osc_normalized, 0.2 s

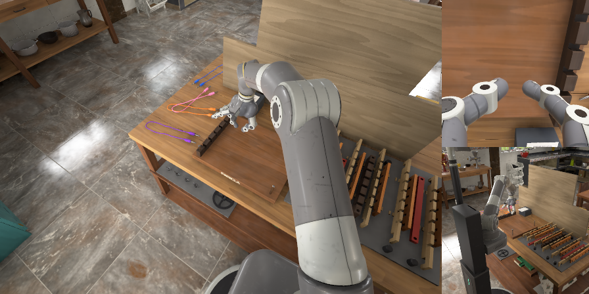R 616 431 143, 1 6 -100, 7 100 6, 17, tips 0 -21 176, 30 125 157, 0 19 178, -30 120 162. Base. Camera 4 193 871, 52 28 -81, 48 -88 0

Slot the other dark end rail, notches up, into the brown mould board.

[0.026, -0.299, 0.002, 0.000, 0.000, 0.000, 0.76, 0.000, 0.000, 0.000, 0.000, 0.000, 0.000, 0.000, 0.000, 0.000, 0.000, 0.013, -0.012, 0.000, 0.000, 0.000]
